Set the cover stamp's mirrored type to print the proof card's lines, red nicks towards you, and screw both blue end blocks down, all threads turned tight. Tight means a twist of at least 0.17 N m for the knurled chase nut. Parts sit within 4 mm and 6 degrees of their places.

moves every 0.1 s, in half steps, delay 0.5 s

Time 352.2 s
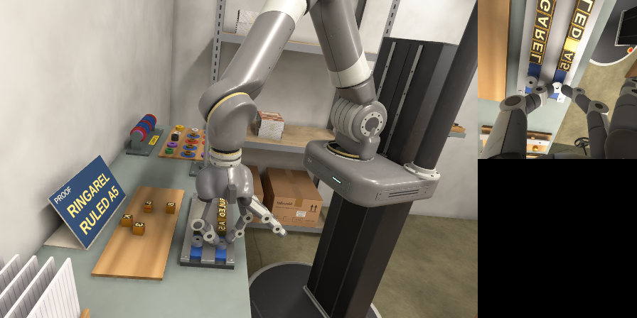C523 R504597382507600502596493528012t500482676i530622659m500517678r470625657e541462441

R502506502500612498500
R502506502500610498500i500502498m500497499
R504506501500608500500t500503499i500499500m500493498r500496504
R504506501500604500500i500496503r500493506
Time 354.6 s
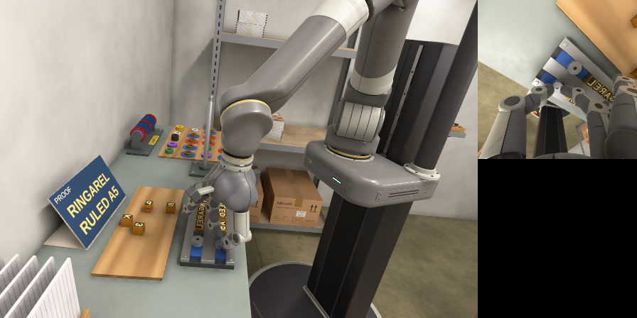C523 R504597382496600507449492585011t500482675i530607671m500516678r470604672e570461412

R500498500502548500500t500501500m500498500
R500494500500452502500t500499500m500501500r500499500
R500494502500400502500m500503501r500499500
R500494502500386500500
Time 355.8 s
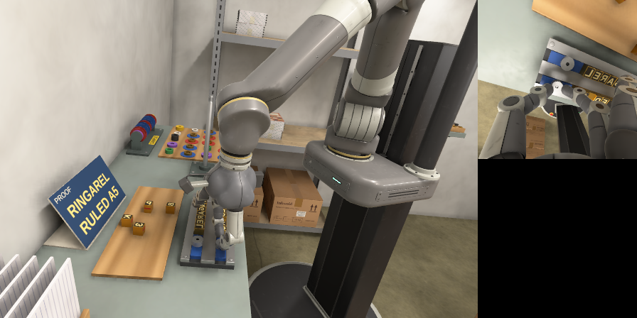C523 R504596382497600507454492589015t500480675i530615666m500518678r470614665e572462410

R500500502500402498500i500505496
R500498502498402500500i500505496r500503497
R500500502498404500500t500502500m500498500r500506495
R500500502500406500500t500502499m500497499r500505495
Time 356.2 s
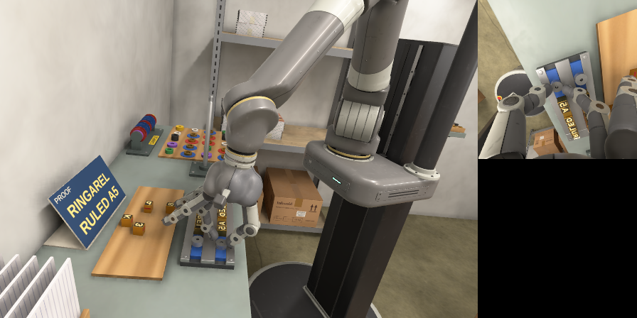C523 R504596382492600502403492523017t500479676i530618663m500519678r470624658e568458418

R498500500500406500500t500502500m500499500r500505495
R500500500500404498500t500502499m500498499r500503497
R500500502500404498500t500504499i500499501m500494498r500501499
R498500502500404500500t500501500i500502498m500499500r500505496
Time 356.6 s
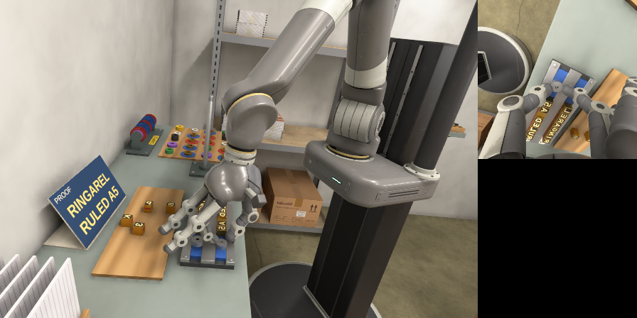C523 R504596382493600496415492449017t500479676i530623658m500519678r470619662e563456426

R498500500500404500500t500502499i500500499m500497499r500503497
R498500500500404500500t500498501i500502498m500503502r500505495
R498500500500404500500t500499501i500505496r500505496e478508511
R500500500500402500500i500503497m500502501r500503497
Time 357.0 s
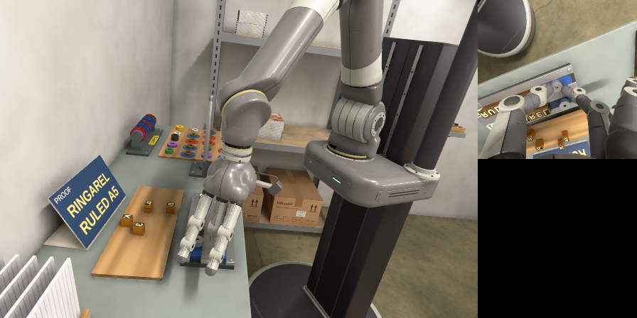C523 R504596382498600493472493404013t500481675i530623659m500517677r470620661e558456432

R500500498500400500500i500503497r500503497
R500500500500398500500r500505496
R498502500500396500500r500505496
R500506498500392500500
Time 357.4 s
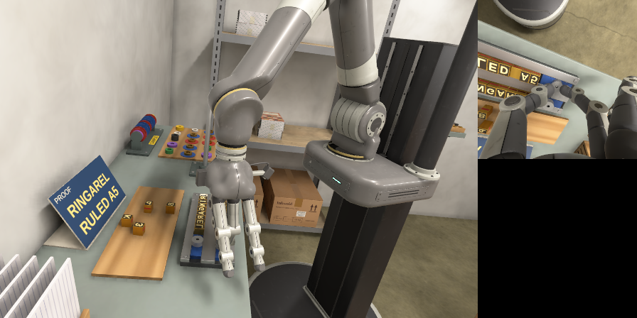C523 R504596382503600494545493411010t500482675i530620661m500515677r470620662e552457436

R500512498500398498500r500503497
R498508500500440500500
R502504500500482500500
hold
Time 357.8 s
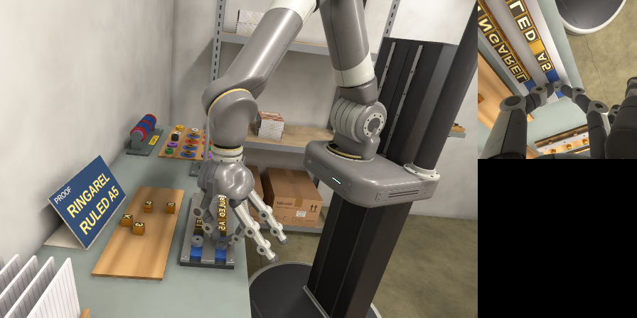C523 R504596382507600498595493469012t500481676i530624657m500517678r470621661e547459438

hold
R502506500500548500500
R502506500500596500500
R502506502500612498500
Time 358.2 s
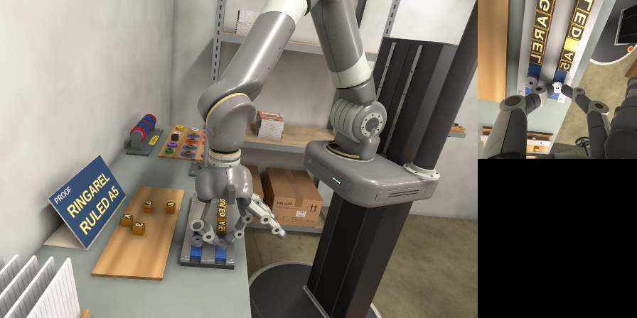C523 R504597382507600502596493527012t500481676i530624657m500517678r470624657e541462440

R502506502500614498500e527490482
R504506503500612500500m500499501
R504506501500608500500
R504504501500606498500
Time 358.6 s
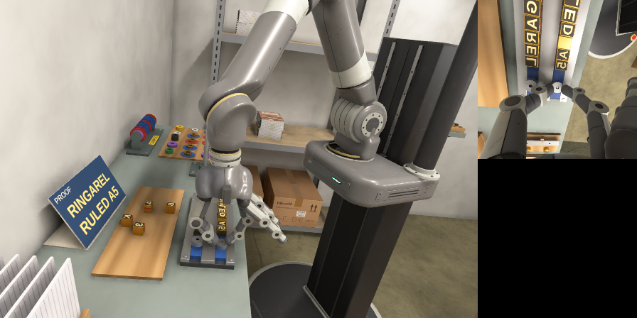C523 R504597382507600500600493503013t500481676i530624657m500517678r470625657e542462440

R504506501500606498500m500499500
R504506501500604500500
R504506501500600500500
R502506498500598500500
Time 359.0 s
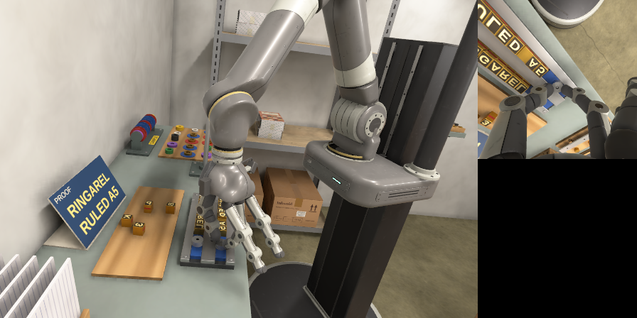C523 R504598382504600495569493428013t500481676i530624657m500517678r470625657e548459437

R502506498500600500500
R502506498500600500500
R502506498500598500500
R502506498500598500500
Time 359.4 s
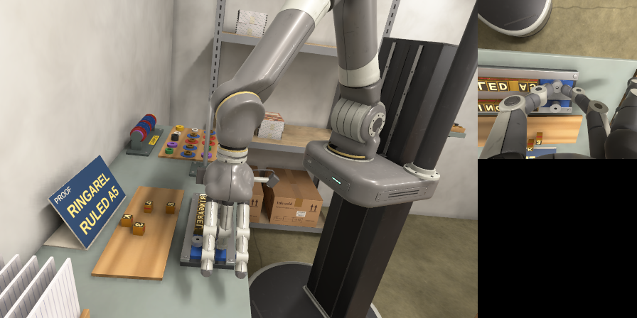C523 R504598382500600493497493400013t500481676i530624657m500517678r470625657e554457433

R502506498500600500500m500499499
R500506498500602502500t500501500e528508460
R500506498500602502500
R501504496500606500500
